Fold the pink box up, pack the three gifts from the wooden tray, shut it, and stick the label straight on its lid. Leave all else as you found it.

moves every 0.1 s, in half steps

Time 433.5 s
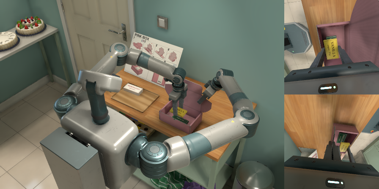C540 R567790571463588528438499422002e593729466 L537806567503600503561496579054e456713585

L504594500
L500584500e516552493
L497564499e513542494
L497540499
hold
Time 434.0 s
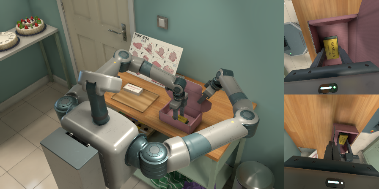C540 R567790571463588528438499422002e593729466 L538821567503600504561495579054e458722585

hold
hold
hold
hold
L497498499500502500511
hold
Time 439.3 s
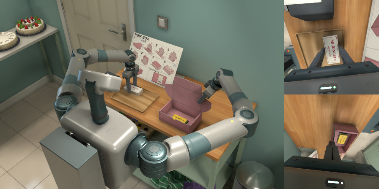C540 R566790571463588528438499422002e593729466 L466822646500600500555500583059e398726601

L499498498500500500496
hold
L501498497500498500496
hold
L501498497500500500496
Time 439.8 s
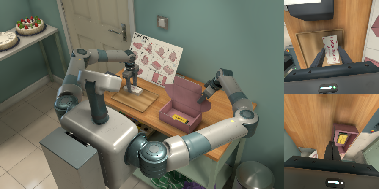C540 R566790571463588528438499422002e593729466 L466822646500600500555500584054e398726601

hold
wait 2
Re497506508 L500454496500500500506e503474501
L503414488
L517392464
L530402430500502500500
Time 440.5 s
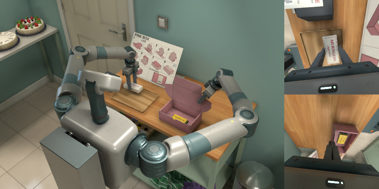C540 R566790571463588528438499422002e593729466 L466813645500600500555500584054e397721601

L546428401e503452497
L556450384502504499500
L561464375
L563470370
L563470370500504500500
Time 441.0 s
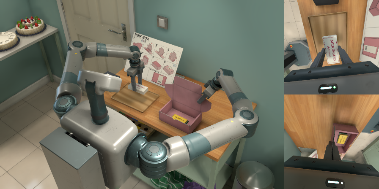C540 R566790571463588528438499422002e593729466 L475803627501600501556499583054e397713600

L563472370500504500500e545476498
L566474372e557476497
L571476375501504497500e570476495
L581482381e584482493
L591486388501504497500e598486490
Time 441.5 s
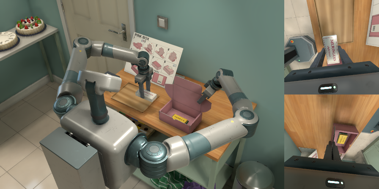C540 R566790571463588528438499422002e593729466 L490798600501600502558497581054e407707599

L602490398e612494486
L612494407501504497500e625500480
L618496415e628502474
L621500418501504497500e632506468
L622502420e632510462
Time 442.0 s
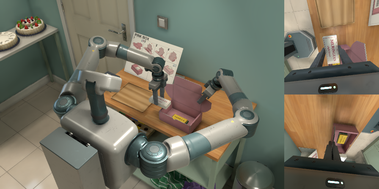C540 R566790571463588528438499422002e593729466 L511797583502600503560497580054e429706595

L620502421501504497500e629512456
L619506423e625518451
L611514429501504497500e615520449
L586536447e593538459
L556560469e564546472
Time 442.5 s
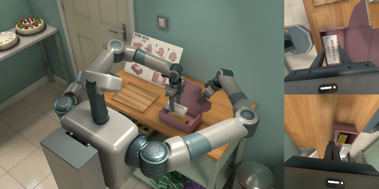C540 R566790571463588528438499422002e593729466 L534800569502600503562496579054e452709587

L527580488e537556486
L509588496e527562492
L500576500502500499500
L499558498
L497534499
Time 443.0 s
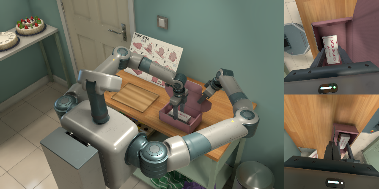C540 R567790571463588528438499422002e593729466 L537815568503600504562495578054e458718585

hold
L497504499
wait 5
L498498501
L496498502
hold
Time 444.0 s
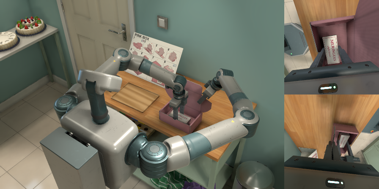C540 R567790571463588528438499422002e593729466 L537817568503600504562495578054e458720585

hold
L497498499500500500512
hold
hold
hold
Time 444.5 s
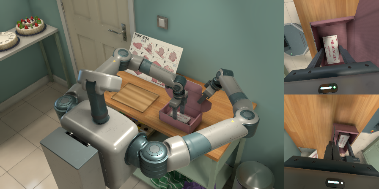C540 R567790571463588528438499422002e593729466 L537817568503600504562495578066e458720585

L497474499
L496432495
L495390493496500495492e475442509
L494364487490500487500e455432518
L497356484482500479486e435440526
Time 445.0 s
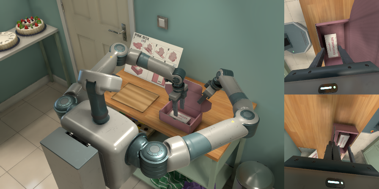C540 R567790571463588528438499422002e593729466 L537802567506600501562495579046e455712586

L500356480475500472500e419456534
L507358482468502466488e415474535
L517362484464502463500
L530366489464502463487
L541370495464502463500
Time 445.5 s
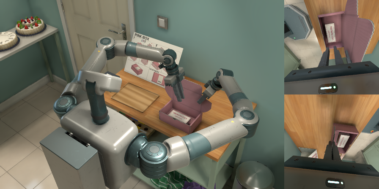C540 R566790571463588528438499422002e593729466 L540775564528594481562498579019e439706592

L553372501465502461489e463518516
L562376506465502461500
L573390522469500464494
L586414545474500470500
L594446570480500480500
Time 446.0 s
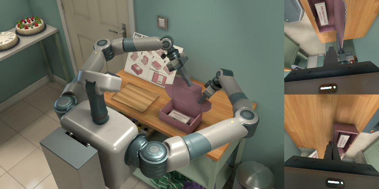C540 R566790571463588528438499422002e593729466 L554754568547580463562500578000e436710594

L600478587e598532464
L582516577e590530462
L549558546e558542477
L509574505e510542498
L474558470
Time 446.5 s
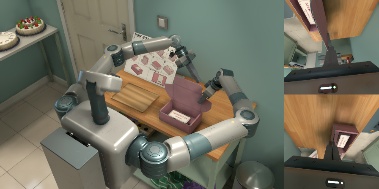C540 R566790571463588528438499422002e593729466 L565761578550577459562501578000e448716590

L458532449
L449520439
L448528437
L452544440
L460558450
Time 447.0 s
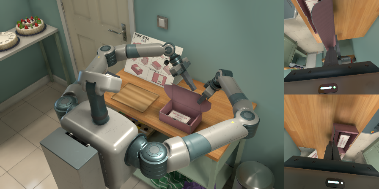C540 R566790571463588529438500421003e593730465 L557766568551577461561499579000e438719594

L468570462e482532508
L481578476
L492584491
L500572500
L501552502
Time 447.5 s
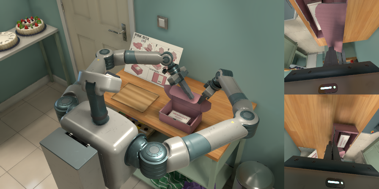C540 R566790571463588529438500421003e593730466 L555778566552576460562499579000e435725595

L484518489
L459484472
L432456469
L414428483e427452519
R497498497502500499510 L397432510
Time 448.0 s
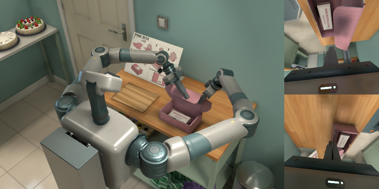C540 R567790571463588528438499422002e593730466 L546773562551577460562500579000e429723597

R497498497502500499507 L392452543
R497498499500500500513 L391470570
L394480586e403504512
R506498493 L394486591e401510509
R522494480 L395486590e406504504
